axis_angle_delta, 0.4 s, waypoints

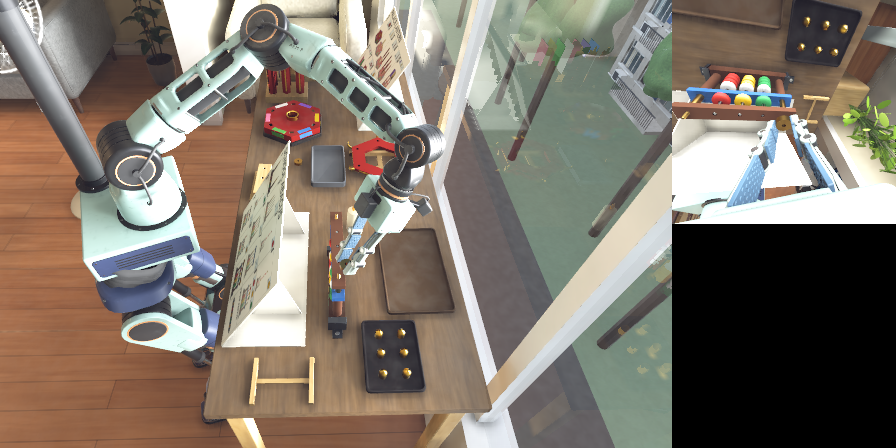R 376 -309 230, -42 -1 -91, 2 -100 0, 24. Base. Camera 140 -758 921, 27 60 -75, 92 -39 2

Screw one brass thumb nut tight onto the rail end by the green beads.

position: -0.2 -0.1 0.0; rotation: -0.56 0.20 0.80 0.6; gripper: 1.4
base: 0.0 0.0 0.0
